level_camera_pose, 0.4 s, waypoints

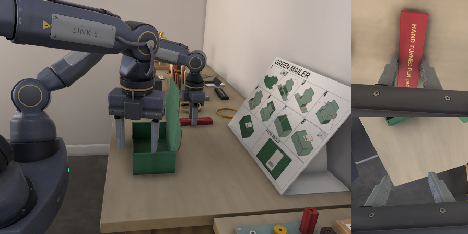R -71 303 561, 0 100 0, 99 0 -11, 62. L 83 427 1005, 0 100 0, 19 0 -98, 36. Base. Camera 445, 2 39 92, 100 -4 0
R482576390500600500599500489062 L521607501500600500519500402036 B500500500

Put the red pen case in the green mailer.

L520601501500600500519500402032
